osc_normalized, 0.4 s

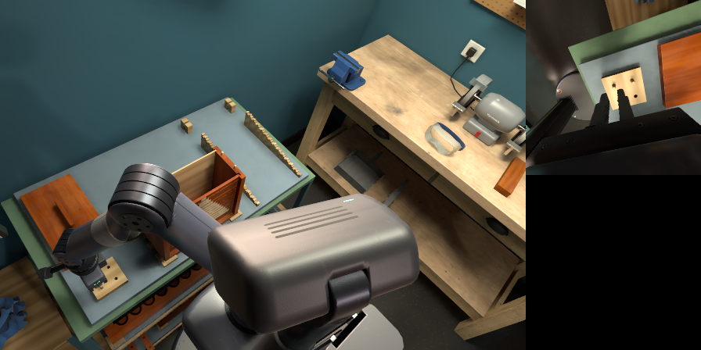R 397 290 114, 0 -1 -100, 100 0 0, 18. Base. Camera -57 300 1146, 35 -50 -79, -66 -73 17

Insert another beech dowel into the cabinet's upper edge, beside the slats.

[-0.001, -0.002, -0.152, 0.000, 0.000, 0.000, 0.68, 0.000, 0.000, 0.000]
